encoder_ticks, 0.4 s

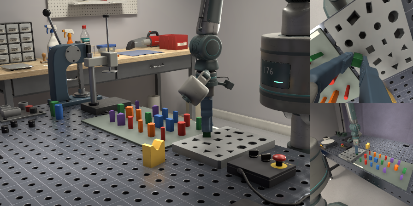R joints -10 58 110 10 11 34, 508 94 55, 1 3 -100, 56 83 3, 22. Torso joints 404. Base. Camera 1148 1090 425, -41 -88 -24, -90 43 -4
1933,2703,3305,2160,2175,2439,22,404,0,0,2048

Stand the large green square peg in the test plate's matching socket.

1932,2718,3298,2158,2168,2419,0,404,0,0,2048
